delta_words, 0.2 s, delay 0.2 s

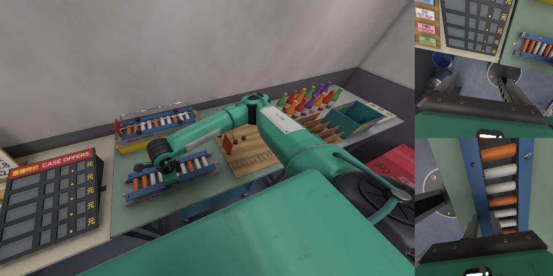R -142 562 238, 0 100 0, -37 0 93, 27. L -493 302 45, 0 100 0, 93 0 38, 110. Base. Head -22 50. Camera 1475, 0 77 64, 100 0 0

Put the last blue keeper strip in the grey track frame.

R left 1 down 3 close 9 L right 0 B500500500 E500500
